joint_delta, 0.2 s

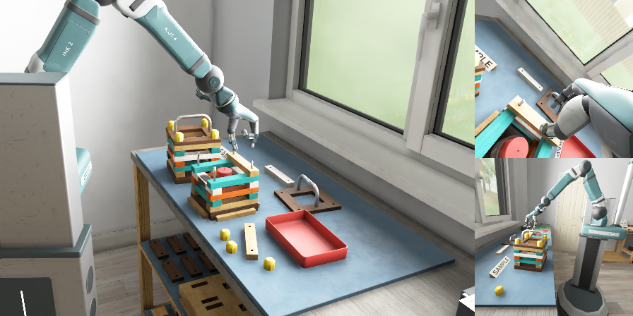R joints 69 24 114 5 -3, 271 -510 194, -3 -1 -100, 40 -92 0, 23, tips 15 20 124, 15 73 125, 7 44 74. Torso joints 663. Base. Camera -1079 -396 714, 92 -7 -38, -6 -100 3

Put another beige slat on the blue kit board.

R500518503479500499t500500500i500501500m500500500 B500500500
